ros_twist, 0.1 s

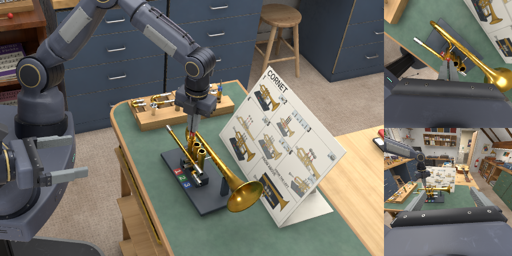R 292 -263 398, 86 48 -15, 50 -86 13, 110. L 531 107 193, -1 0 -100, 91 -41 -1, 4. Base. Camera 541 -982 1130, -1 76 -65, 99 7 7

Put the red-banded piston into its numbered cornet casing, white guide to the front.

right_twist: {linear: {x: 0.000, y: 0.000, z: 0.000}, angular: {x: 0.00, y: 0.00, z: 0.00}}
right_gripper: {position: 0.110}
left_twist: {linear: {x: 0.001, y: -0.001, z: -0.084}, angular: {x: 0.00, y: 0.00, z: 0.00}}
left_gripper: {position: 0.001}
cmd_vel: {linear: {x: 0.000, y: 0.000}, angular: {z: 0.00}}
